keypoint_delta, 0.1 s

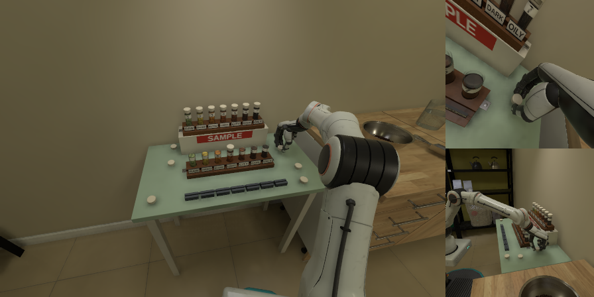R 319 573 739, 0 100 0, -19 0 98, 25, tips 21 43 176, 34 90 178, 9 88 177, -14 57 88, -30 57 78. Base. Head 7 38. Camera 614, 0 62 78, 100 0 0

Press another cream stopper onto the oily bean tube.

R484462490497501515502501486t502521494i498488497m500491497r499501496l500501497 B500500500
